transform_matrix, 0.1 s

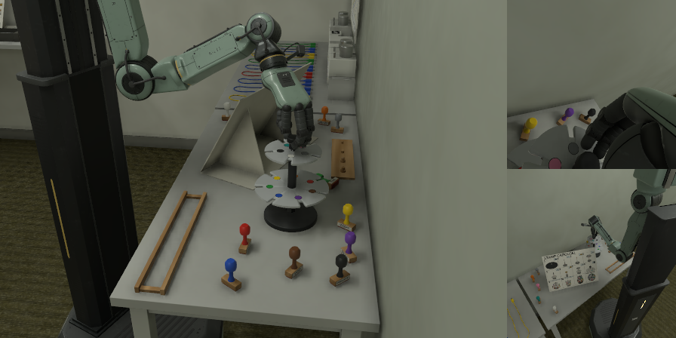R 525 100 230, 0 0 -100, 83 -55 0, 35, tips 19 29 149, 31 83 150, 9 83 150, -13 48 79. Base. Camera 1007 -879 728, -46 75 -47, 86 52 0
matrix: 0.551 0.834 0.003 0.525 0.834 -0.551 0.001 0.100 0.002 0.002 -1.000 0.230; gripper: 0.035; thumb: 0.019 0.029 0.149; index: 0.031 0.083 0.150; middle: 0.009 0.083 0.150; ring: -0.013 0.048 0.079
base: 0.000 0.000 0.000

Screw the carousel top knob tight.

matrix: 0.262 0.965 0.009 0.525 0.965 -0.262 0.008 0.100 0.010 0.007 -1.000 0.230; index: 0.030 0.083 0.150; ring: -0.013 0.049 0.079
